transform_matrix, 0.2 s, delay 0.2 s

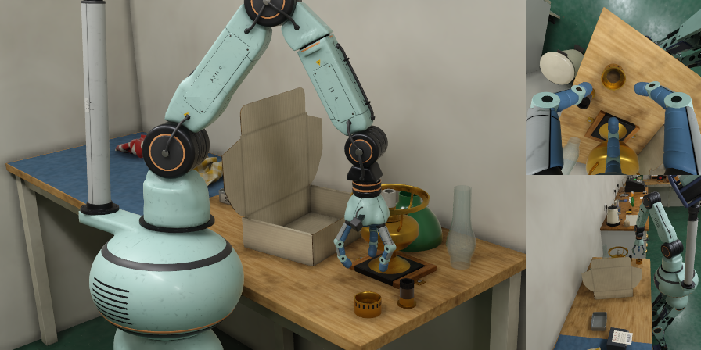R 168 -365 904, 0 0 -100, 18 98 0, 69, tips 0 -43 147, 37 21 146, -37 21 146. Base. Camera -1085 -1191 1592, 71 63 -31, 65 -76 -5
matrix: -0.984 0.180 0.002 0.168 0.180 0.984 -0.001 -0.365 -0.002 -0.001 -1.000 0.904; gripper: 0.069; thumb: 0.000 -0.043 0.147; index: 0.037 0.021 0.146; middle: -0.037 0.021 0.146
base: 0.000 0.000 0.000

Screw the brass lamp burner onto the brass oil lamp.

matrix: -0.970 0.242 -0.002 0.164 0.242 0.970 -0.007 -0.366 0.001 -0.007 -1.000 0.872; gripper: 0.072; thumb: 0.000 -0.044 0.147; index: 0.038 0.021 0.146; middle: -0.038 0.021 0.146
